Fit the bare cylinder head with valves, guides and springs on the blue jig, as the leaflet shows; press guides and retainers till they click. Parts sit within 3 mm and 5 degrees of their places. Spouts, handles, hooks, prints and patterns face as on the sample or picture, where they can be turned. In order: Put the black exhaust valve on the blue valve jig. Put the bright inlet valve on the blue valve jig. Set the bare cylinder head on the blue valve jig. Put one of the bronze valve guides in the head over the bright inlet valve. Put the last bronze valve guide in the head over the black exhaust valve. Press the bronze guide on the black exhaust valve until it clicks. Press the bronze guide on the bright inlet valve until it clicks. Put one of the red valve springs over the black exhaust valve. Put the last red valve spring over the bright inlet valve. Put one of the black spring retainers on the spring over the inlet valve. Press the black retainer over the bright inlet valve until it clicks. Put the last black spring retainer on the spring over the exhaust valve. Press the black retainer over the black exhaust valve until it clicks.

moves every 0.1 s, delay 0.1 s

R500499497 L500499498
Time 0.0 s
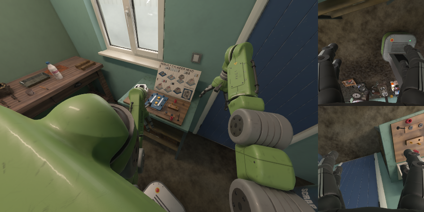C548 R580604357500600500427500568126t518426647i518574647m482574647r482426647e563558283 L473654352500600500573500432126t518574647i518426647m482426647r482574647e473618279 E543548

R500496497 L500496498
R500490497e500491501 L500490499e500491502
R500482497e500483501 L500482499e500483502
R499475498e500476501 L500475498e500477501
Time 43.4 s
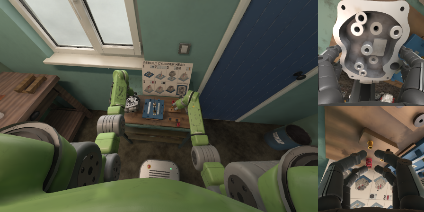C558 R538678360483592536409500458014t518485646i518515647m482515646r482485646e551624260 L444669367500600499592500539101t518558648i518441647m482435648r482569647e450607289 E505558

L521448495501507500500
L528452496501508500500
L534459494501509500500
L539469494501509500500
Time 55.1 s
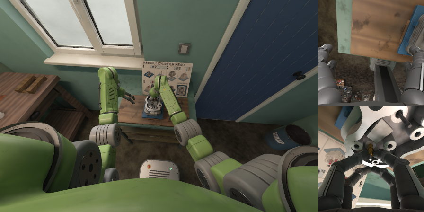C558 R489666376475592530424500435005t518489646i518510646m482507644r482493644e533612285 L435654356499600503600501507126t519583642i518418642m482418642r482582642e448604278 E505558

hold
R501499499i500495498
Rt500501500i500498500m500499500r500501500
Rt500499500i500501500m500501500r500499500
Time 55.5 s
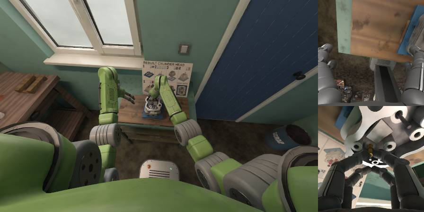C558 R489666376475592530424500435005t518489646i518510646m482507644r482493644e533612285 L435654356499600503600501507126t519583642i518418642m482418642r482582642e448604278 E505558

Rt500498500i500501500m500502500r500498500
Rt500498500i500502500m500502500r500498500
Rt500498500i500502500m500502500r500497500
Ri500503500m500502500
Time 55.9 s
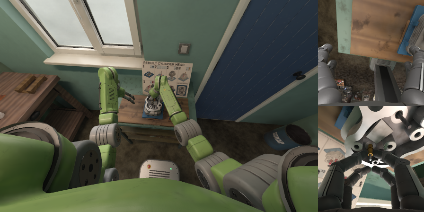C558 R489666376475592530424500435009t518487646i518512647m482508644r482492644e533612285 L435654356499600503600501507126t519583642i518418642m482418642r482582642e448604278 E505558

Ri500503500m500504501r500496501
Rt500499500m500505502r500496502
Ri500502500m500505502r500496502
Rt500499500r500497502
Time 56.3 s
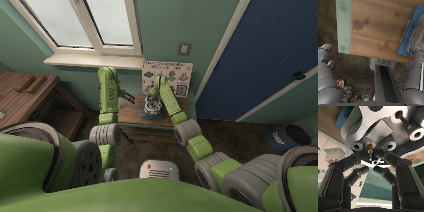C558 R489666376475592530424500435014t518485646i518515647m482513645r482487645e533612285 L435654356499600503600501507126t519583642i518418641m482418642r482582642e448604278 E505558

Rm500502501r500498501
hold
Rr500499500
hold
hold
R502499499
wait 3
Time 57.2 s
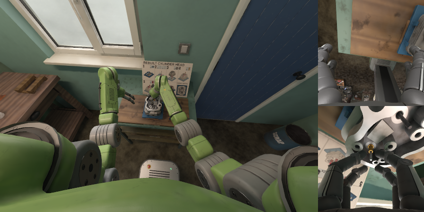C558 R489666376475592530424500435015t518484646i518516647m482515647r482485647e533612285 L435654356499600503600501507126t519583642i518418642m482418642r482582642e448604278 E505558

R501489498t500497500i500503500m500503500r500497500
R503481498500498500500
R511485496498489498500m500503500
R520494493497480496500
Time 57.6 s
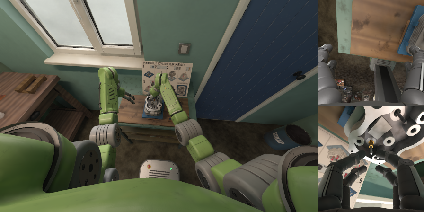C558 R490661376474592529426500433020t518482646i518518647m482517647r482482647e533611285 L435654356499600503600501507126t519583642i518418642m482418642r482582642e448604278 E505558

R525498492497476497500
R526502491497475498500
R527503491499474498500
R527505490500473499500
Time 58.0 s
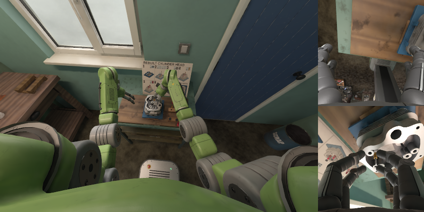C558 R500662372470594515455500411021t518481646i518519647m482519647r482482647e538608288 L435654356499600503600501507126t519583642i518418642m482418642r482582642e448604278 E505558

R527508489500473500500
R527511489500474500500
R527516490500474500500
R528521490499474501500
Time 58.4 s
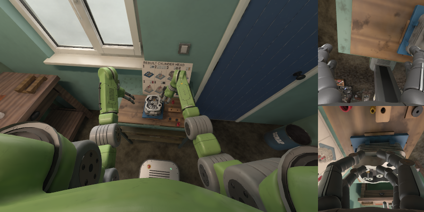C558 R512666368467594503493500400021t518481646i518519647m482519647r482482647e543607289 L435654356499600503600501507126t519583642i518418641m482418642r482582642e448604278 E505558

R527523491499475503500e512491513 Le500501502
R524522492499478504500e512494514
R519517494500483504500e509499511
R512511495500489503500e506501508
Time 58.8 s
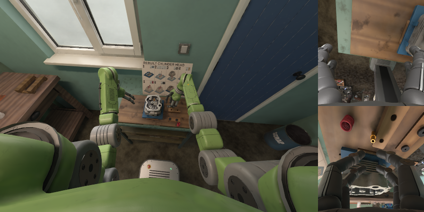C558 R522676364464593489528499404021t518481646i518519647m482519647r482482647e548605294 L435654356499600503600501507126t519583642i518418642m482418642r482582642e448605278 E505558

R506503497500495501500e502500504 Le500495501
R502500497
hold
hold
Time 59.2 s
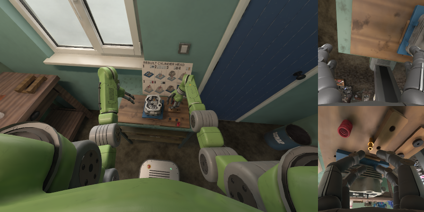C558 R525677363463592486535500406021t518481646i518519647m482519647r482482647e550605296 L435654356499600503600501507126t519583642i518418642m482418642r482582642e448604278 E505558

hold
hold
R500500500
hold
hold
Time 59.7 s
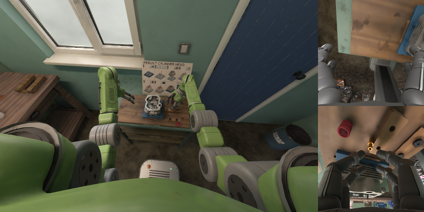C558 R525678363463592486535500406021t518481646i518519647m482519647r482482647e550605296 L435654356499600503600501507126t519583642i518418642m482418642r482582642e448604278 E505558

hold
R500502499498500499500
R499506499495500499500
R499509500495500500500
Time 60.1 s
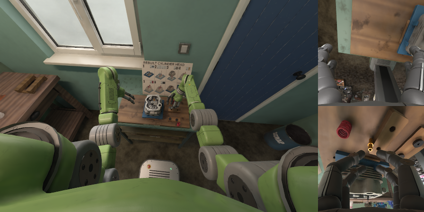C558 R525679364464592484535497406021t518481646i518519647m482519647r482482647e550605297 L435654356499600503600501507126t519583642i518418642m482418642r482582642e448604278 E505558

R500511500
R501507499e500507503 Le500499502
Re500506499
hold
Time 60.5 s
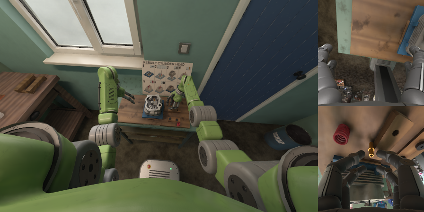C558 R524682363464591480535494406021t518481646i518519647m482519647r482482647e550604301 L435653356499600503600501507126t519583642i518418641m482418642r482582642e448603278 E505558

R500498498
hold
hold
R500499499500499499500
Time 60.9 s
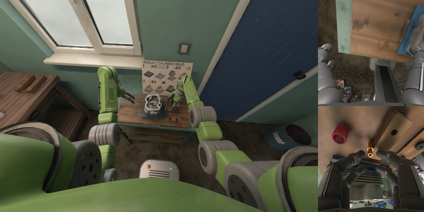C558 R524682364464591481535494406021t518481646i518519647m482519647r482482647e549605301 L435653356499600503600501507126t519583642i518418642m482418642r482582642e448603278 E505558

hold
R500499498500500500500
R500499498
hold
hold
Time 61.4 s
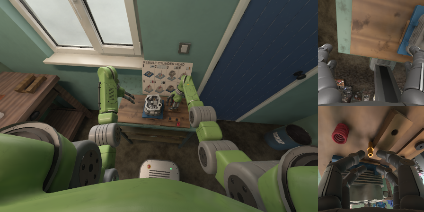C558 R524682363464591480535494407021t518481646i518519647m482519647r482482647e549604301 L435653356499600503600501507126t519583642i518418641m482418642r482582642e448603278 E505558

hold
hold
R500499498
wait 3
Rt500505500i500495500m500495500r500505500
hold
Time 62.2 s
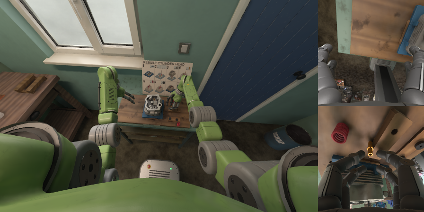C558 R524682363464591480535494407021t518481646i518519647m482519647r482482647e549605301 L435653356499600503600501507126t519583642i518418641m482418642r482582642e448603278 E505558

Rt500505500i500495500m500495500r500505500
Rt500501500i500498500m500499500r500501500
Rt500504499i500493498m500494498r500506498
Rt500502500i500497500m500498500r500502500
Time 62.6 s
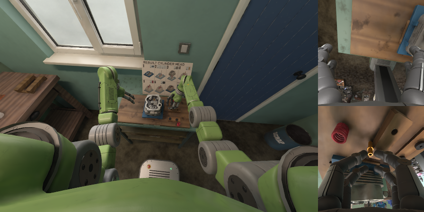C558 R524682363464591480535494407011t518487646i518514647m482514647r482486647e549605300 L435653356499600503600501507126t519583642i518418642m482418642r482582642e448603278 E505558

Rt500502500i500496499m500496499r500504499
Rt500504499i500495498m500495498r500505498
R500496498t500502499i500496498m500497499r500503499
R500490498t500503499i500496499m500497499r500503499
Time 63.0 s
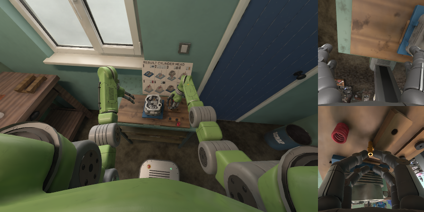C558 R524682363464591480535494407006t518488646i518511646m482510646r482490646e549605301 L435653356499600503600501507126t519583642i518418641m482418642r482582642e448603278 E505558

R497482497t500503499
R492473496500501500500
R485467494501502500500m500499500r500501500
R478465492501502500500i500495498
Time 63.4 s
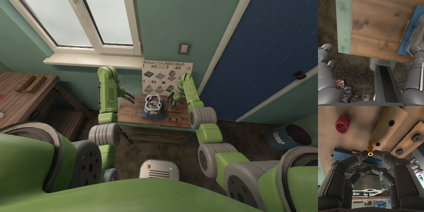C558 R522674363464591481535494406005t518489646i518510646m482508645r482493645e548604298 L435653356499600503600501507126t519583642i518418641m482418642r482582642e448603278 E505558

R471465491501503500500
R467466491501503500500t500504499m500498500r500502500
R464471490501503501500i500495498r500502499
R462476489502504501500m500498499
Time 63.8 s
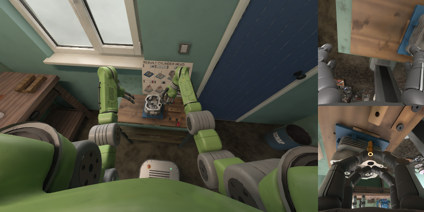C558 R510659360464592485530496405005t518489646i518510646m482507645r482493645e544602292 L435653356499600503600501507126t519583642i518418641m482418642r482582642e448603278 E505558

R462482488502504501500t500503499i500496499m500499500r500501500
R464488489501504501500t500502499i500497499m500501500r500499500
R471493491501503501500t500501499i500498499
R482497493501502500500i500498499r500499500
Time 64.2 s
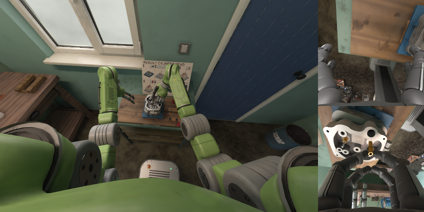C558 R495652356463592489525499403005t518489647i518510646m482507645r482493645e538603288 L435653356499600503600501507126t519583642i518418641m482418642r482582642e448603278 E505558

R491499496m500501501r500499501
Ri500497499
R501499499500500501500t500504499i500495498m500498499r500502499
Rr500503499
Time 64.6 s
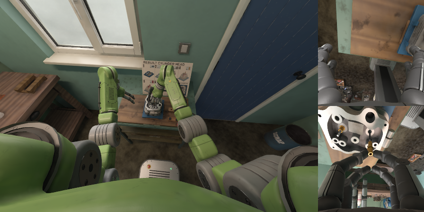C558 R488651354463592491523500403006t518489646i518511646m482509646r482491646e536604287 L435653356499600503600501507126t519583642i518418641m482418642r482582642e448603278 E505558

Rt500503499i500496499m500498499r500502499
Rt500502499i500497499
R501500499t500501499i500498499m500501500r500499500
R500504499t500501500r500499501
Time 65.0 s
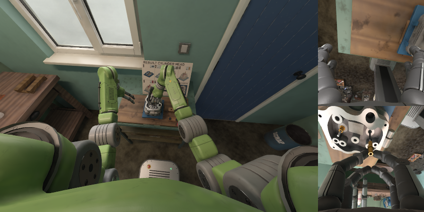C558 R488650354462592491523500403005t518489646i518511646m482507645r482493645e536604287 L435653356499600503600501507126t519583642i518418642m482418642r482582642e448603278 E505558

R500508499500500499500m500502501r500498501
R500509499t500502499i500496499m500499500r500501500
R501511499t500503499
R501514499m500499500
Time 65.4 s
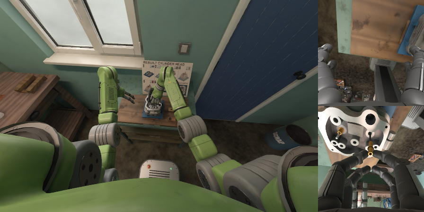C558 R488654354463592491523499403006t518489647i518510646m482509646r482492646e535605287 L435653356499600503600501507126t519583642i518418642m482418642r482582642e448603278 E505558

R502517499t500502499i500498499r500499500
R502518499m500501500r500499500
R502516499
R501512499501500500500t500501500i500498500
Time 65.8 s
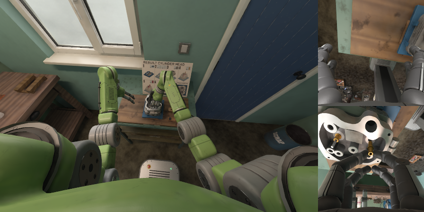C558 R488661354463592491523499403005t518489646i518511646m482508646r482492646e536608286 L435653356499600503600501507126t519583642i518418641m482418642r482582642e448603278 E505558

R501509499
R501506498t500502500i500496499m500499500r500502500
Rr500501500
Ri500497499
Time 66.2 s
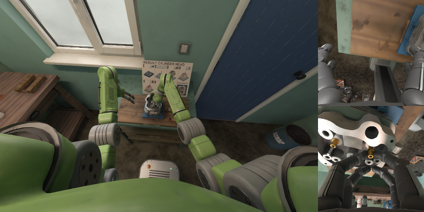C558 R488665354463592491523500403006t518489647i518511647m482509646r482492646e536609286 L435653356499600503600501507126t519583642i518418641m482418642r482582642e448603278 E505558

Rm500501500r500499500
Rt500501499i500498499
Rt500501500i500499500m500501500r500499500
Rt500499500i500501500
Rt500498500i500501500m500501500r500499500
Rt500498500i500502500m500502500r500498500
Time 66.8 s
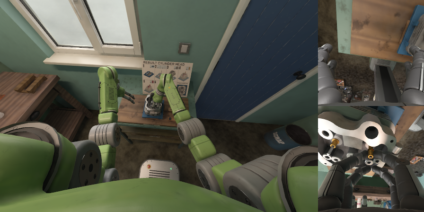C558 R488665354463592492523500403006t518489647i518511647m482509646r482492646e536609286 L435653356499600503600501507126t519583642i518418641m482418642r482582642e448603278 E505558

Rt500497500i500502500m500503500r500497500
R501500499t500496500i500504500m500504500r500496500
hold
Rt500499500r500497500
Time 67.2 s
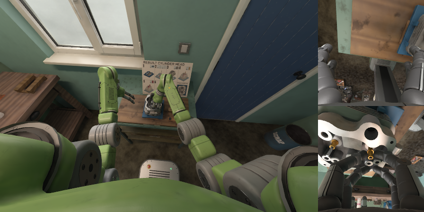C558 R488666354463592491523500403012t518485647i518514647m482511646r482489646e536610286 L435653356499600503600501507126t519583642i518418642m482418642r482582642e448603278 E505558

hold
Rm500501500
Ri500502500
hold
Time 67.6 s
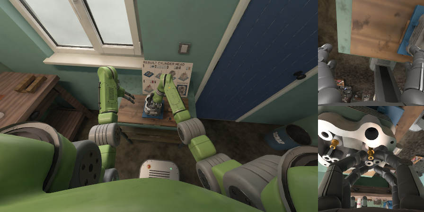C558 R488665354463592491523500403015t518484647i518515646m482513646r482486646e536610286 L435653356499600503600501507126t519583642i518418641m482418642r482582642e448603278 E505558

hold
R502495499i500503501
R503491499
R502492499i500501500r500499500
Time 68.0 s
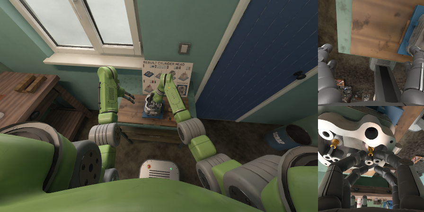C558 R489664354463592491523500403016t518484647i518517646m482514646r482486646e536609286 L435653356499600503600501507126t519583642i518418642m482418642r482582642e448603278 E505558

Ri500499500m500501501r500499501
hold
Rm500502501r500499501
R501498498500501500500r500499500
R499493496501504500500
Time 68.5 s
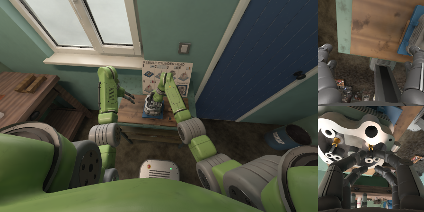C558 R489663354463592491523500403016t518484647i518516647m482515647r482485647e536609286 L435653356499600503600501507126t519583642i518418641m482418642r482582642e448603278 E505558

R496488493502507501500
R493490488503514501500
R490495484505520501500
R489499482506523501500
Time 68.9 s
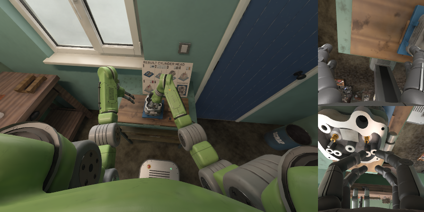C558 R486659351462592501506504400016t518484647i518516647m482516647r482484646e537611280 L435653356499600503600501507126t519583642i518418641m482418642r482582642e448603278 E505558

R488502482506524501500
R487503482506525501500
R487503482505524501500
R488503483505523502500
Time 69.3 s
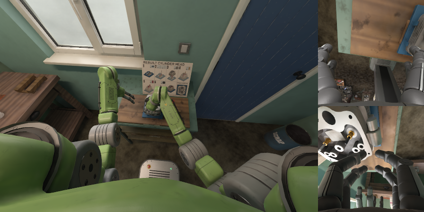C558 R481660345464591521474512404016t518484647i518516647m482516647r482484646e538620265 L435653356499600503600501507126t519583642i518418642m482418642r482582642e448603279 E505558

R489503485505521502500
R492502489504516501500
R495501492502510501500
R498500496501505501500
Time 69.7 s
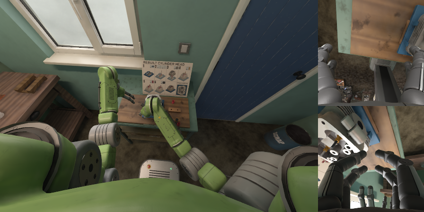C558 R477661340472588537447518417016t518484647i518516647m482516647r482484646e539624256 L435653356499600503600501507126t519583642i518418642m482418642r482582642e448603279 E505558

hold
hold
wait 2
Rt500494500i500505500m500506500r500494500
Rt500489500i500511500m500511500r500489500
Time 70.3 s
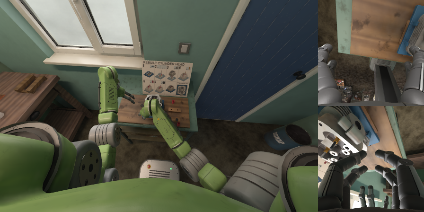C558 R476661339473588539443518420016t518484647i518516647m482516647r482484646e539624255 L435653356499600503600501507126t519583642i518418641m482418642r482582642e448603279 E505558

Rt500484500i500516500m500516500r500484500
Rt500483500i500518500m500518500r500482500
Rt500482500i500519500m500519500r500481500
Rt500482500i500519500m500520500r500480500
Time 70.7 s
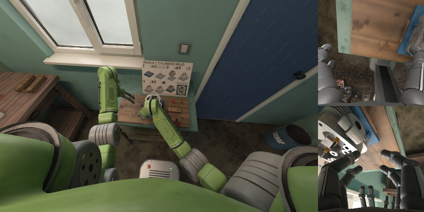C558 R476661339473588539443518420045t518469647i518530647m482530647r482470647e539624255 L435653356499600503600501507126t519583642i518418641m482418642r482582642e448603279 E505558

Rt500481500i500520500m500520500r500480500
Rt500482500i500520500m500520500r500480500
Rt500482500i500519500m500519500r500481500
Rt500485500i500519499m500519499r500481499
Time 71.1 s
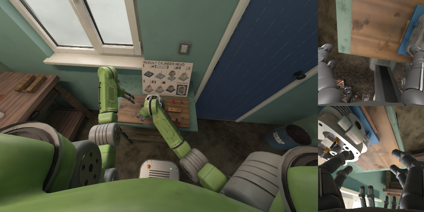C558 R476661339473588539443518420091t518446647i518553647m482553647r482447647e539624255 L435653356499600503600501507126t519583642i518418642m482418642r482582642e448603279 E505558

Rt500488500i500515499m500515499r500485499
Rt500493500
R501504499t500494500r500496500
R501510499500500499500
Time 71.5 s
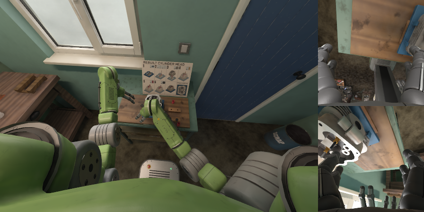C558 R476661339473588539443518420126t518429647i518573646m482573646r482427646e539624255 L435653356499600503600501507126t519583642i518418641m482418642r482582642e448603279 E505558

R501511499
R501509499
R501506499
hold
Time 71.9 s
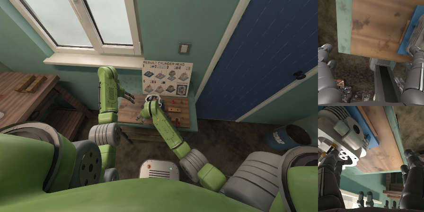C558 R476666339474588539443519420126t518426647i518574646m482574646r482426646e539625255 L435653356499600503600501507126t519583642i518418642m482418642r482582642e448603279 E505558

hold
hold
R503502499
R505504499
R504504500
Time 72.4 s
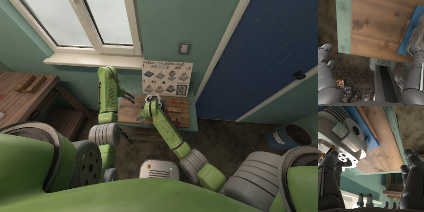C558 R477667339473588539443519420126t518426647i518574646m482574646r482426647e539626254 L435653356499600503600501507126t519583642i518418642m482418642r482582642e448603279 E505558

R503503500
R502503499
R501503499
R500504499
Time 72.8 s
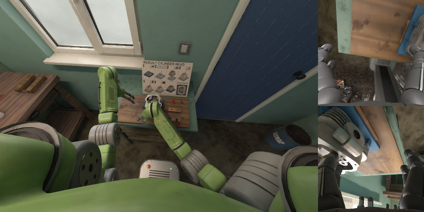C558 R478669340473588539443519420126t518426647i518574646m482574646r482426647e540626254 L435653356499600503600501507126t519583642i518418642m482418642r482582642e448603279 E505558

R500507499t501501499
R501509499
R502511499499499500500t501504500
R502513499
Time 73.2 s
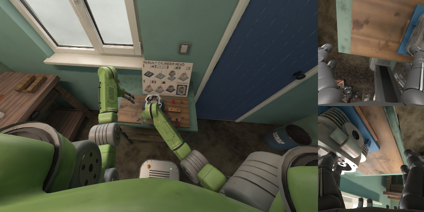C558 R477670340474588541443520420126t518423645i518574646m482574646r482426647e540627254 L435653356499600504600501507126t519583642i518418642m482418642r482582642e448603279 E505558

R501515499t502506502
R501516500t502508504
R502517500t503510505
R503519500t503513506
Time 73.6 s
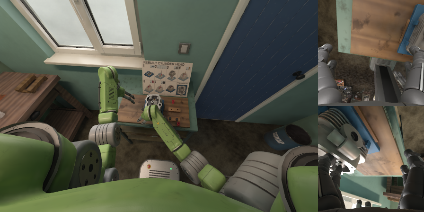C558 R477672340476587543444524421126t517419643i518574646m482574646r482426647e540628255 L435653357499600504600501507126t519583642i518418642m482418642r482582642e448603280 E505558

R503520501t503515506
R503521501t504517507
R503521501t504519508
R504522501t505521508
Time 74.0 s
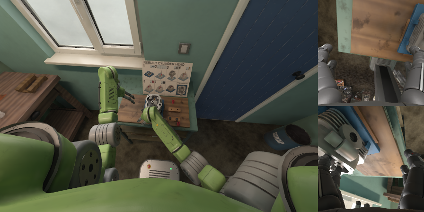C558 R477673341477586546444527422126t517417642i518574646m482574646r482425646e540628254 L435653357499600504600501507126t519583642i518418641m482418642r482582642e448603281 E505558

R504523502t505524509r500502501
Rt505525509
R504523501t505527509
Rt506529509
